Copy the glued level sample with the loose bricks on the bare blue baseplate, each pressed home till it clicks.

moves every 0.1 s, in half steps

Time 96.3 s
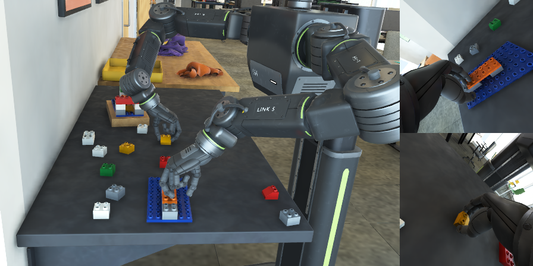C521 R481610536500600500599500512026t513520604i520558605m505558605r492534552l483533547e473526590 L497603437500600500599500514024t513479604i520442606m506442605r492466555l482467550e571535389

R488452488500534500500t502516496i499490498m500491497r500500498l500500498 L495438489500510500500
R479462479500560500500t501512497i500493498m500494498r500500498 L487424473500520500500
R470476470500584500500t501509498i499494499m500495499r500500498l500501498 L478414453500534500500
R463488464500596500500t500507499i499496499m500496499r500500498 L469410437500544500500t500502501i500497500m500498500
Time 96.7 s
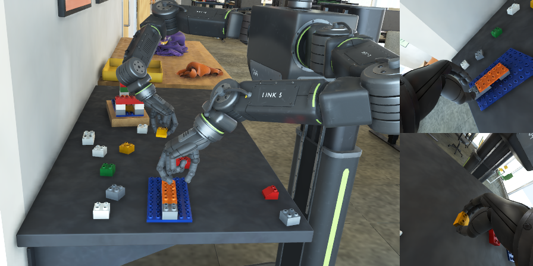C521 R478604533500600500599500484027t513519604i520558605m505558605r492534550l482533545e474524594 L495592433500600500600500504024t513479604i520442606m506442605r492466555l482467550e577530389

R460492461498602501500t501509498i499495499r500501498e513494532 L469416437500544500500t500508501i500492500m500492500e529482500
R460494461498604501500t501513497i499493498m500494498l500501499e516500534 L473432446501536502500t500513500i500487500m500487500e515486500
R460494461498606501500t501515497m499493498 L485456467501524502500m500488500e506492499
R460494461498606501500t501516496i499492498m499492497r500501499 L492478484i500493499e499494498
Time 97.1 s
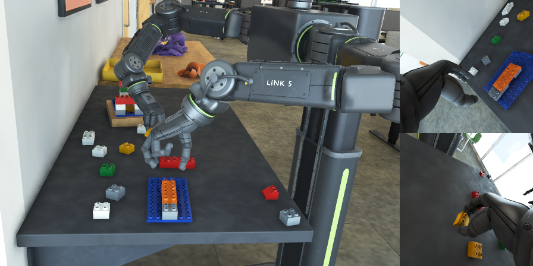C521 R471603526500600501573501432027t513518604i520558605m505558605r492535548l482535543e477524600 L490580424500600500598500483046t513490605i520431606m506431606r492466555l482467550e581528389

R460494461498606501500t502518496i499491498 Le497498499
R460494461498604501500m500492497e508484512
R463492462498602501500t502518495r500501499e505490506 Le497496499
R463494464498598501500t501517496e498484492 L503500501
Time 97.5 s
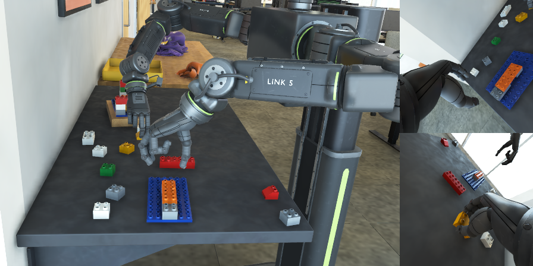C521 R464602520500600501521501402027t513519605i520558605m505558605r492536548l482535543e478522602 L490579423500600500598500481051t513493604i520429605m506428605r492466555l482467550e581528389

R468492464498592501500t501516496m500493498e493486485
R471494465498588501500t501515496i499492498e494518492
R470492463497588503500t501514497m500494498
R463492464497594503500t500513497i499493499
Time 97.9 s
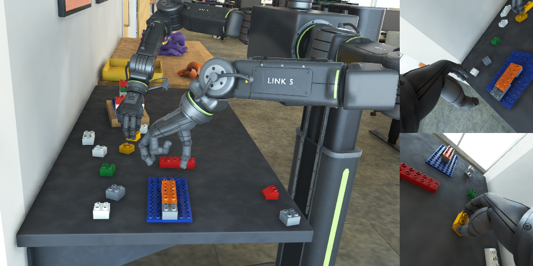C521 R459601514502600502470502405027t513519605i520558605m505558605r492536547l482535543e477523601 L490579423500600500598500481052t513493604i520429605m506428605r492466555l482467550e581527389

R460492461498600505500
R457492460498606505500e477546447
R458492458498606505500t501512497i500493498
R460492457498604505500t501511498i500494498m500495498e470524408
